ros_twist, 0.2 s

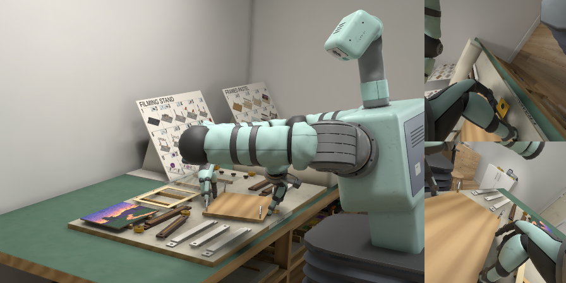R 535 -25 33, -23 -5 -97, -16 99 -1, 44, tips 7 0 104, 16 83 105, 5 29 78. L 357 -71 30, 22 5 -97, -11 99 2, 44, tips 16 3 104, 16 -26 74, 2 -81 105. Base. Camera -310 1445 560, 49 -85 -20, -86 -51 4

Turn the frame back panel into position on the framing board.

right_twist: {linear: {x: 0.006, y: -0.025, z: 0.062}, angular: {x: 0.03, y: 0.00, z: -0.25}}
right_gripper: {position: 0.042}
right_thumb: {thumb_x: 0.000, thumb_y: 0.000, thumb_z: 0.000}
right_index: {index_x: 0.000, index_y: 0.000, index_z: 0.000}
right_middle: {middle_x: 0.000, middle_y: 0.000, middle_z: 0.000}
left_twist: {linear: {x: -0.006, y: 0.020, z: 0.062}, angular: {x: 0.00, y: 0.01, z: -0.25}}
left_gripper: {position: 0.042}
left_thumb: {thumb_x: 0.000, thumb_y: 0.000, thumb_z: 0.000}
left_index: {index_x: 0.000, index_y: 0.000, index_z: 0.000}
left_middle: {middle_x: 0.000, middle_y: 0.000, middle_z: 0.000}
cmd_vel: {linear: {x: 0.000, y: 0.000}, angular: {z: 0.00}}
